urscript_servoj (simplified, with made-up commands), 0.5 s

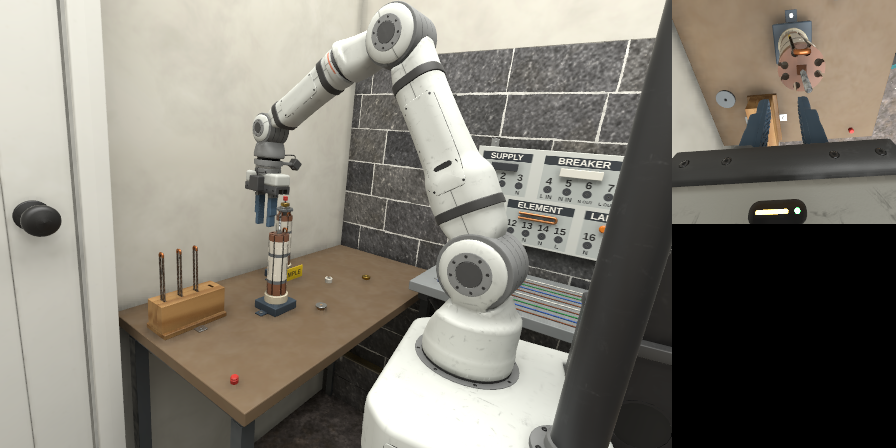R joints 14 24 98 2 58 -95, 578 -123 243, 1 3 -100, -98 18 0, 29. Torso joints 449. Base. Camera 42 585 450, 42 -88 -23, -89 -45 9
servoj([0.2423, 0.4234, 1.7018, 0.0309, 1.0188, -1.6519])
rq_move(188)
set_torso([0.449])
set_base([0.000, 0.000, 0.0000])

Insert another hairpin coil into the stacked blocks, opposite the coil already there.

servoj([0.0463, 0.5619, 1.5287, 0.0163, 1.0546, -1.4487])
set_base([0.000, 0.000, -0.0001])
